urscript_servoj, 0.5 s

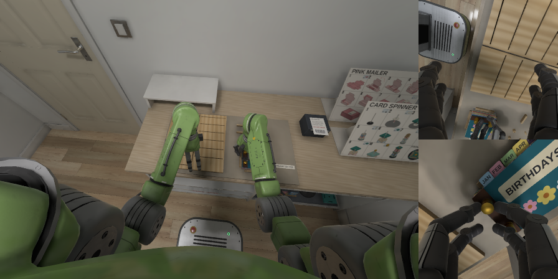R joints -10 -7 41 68 134 128 -86, 485 -129 65, 0 0 -100, -65 -76 0, 16, tips 18 -16 147, 18 16 147, -18 14 147, -18 -16 147. L joints -14 -35 80 67 57 -144 -93, 415 111 167, 0 0 -100, 97 26 0, 126, tips 18 74 147, 18 -75 147, -18 -74 147, -18 74 147. Torso joints 768. Base. Camera 100 7 819, 51 5 -86, 10 -99 0
servoj([-0.1699, -0.1222, 0.7169, 1.1884, 2.3413, 2.2326, -1.4926]) # right
rq_move(223) # right
set_thumb([0.018, -0.016, 0.147]) # right
set_index([0.018, 0.016, 0.147]) # right
set_middle([-0.018, 0.014, 0.147]) # right
set_ring([-0.018, -0.016, 0.147]) # right
servoj([-0.2530, -0.6140, 1.3880, 1.1697, 1.0020, -2.5214, -1.6253]) # left
rq_move(0) # left
set_thumb([0.018, 0.074, 0.147]) # left
set_index([0.018, -0.075, 0.147]) # left
set_middle([-0.018, -0.074, 0.147]) # left
set_ring([-0.018, 0.074, 0.147]) # left
set_torso([0.768])
set_base([0.000, 0.000, 0.0000])

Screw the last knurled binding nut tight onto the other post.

servoj([-0.1721, -0.0320, 0.6046, 1.2221, 2.3367, 2.2546, -0.7834]) # right
rq_move(255) # right
set_thumb([0.018, 0.001, 0.140]) # right
set_index([0.018, -0.006, 0.136]) # right
set_middle([-0.018, -0.007, 0.136]) # right
set_ring([-0.018, 0.005, 0.137]) # right
set_index([0.018, -0.074, 0.147]) # left
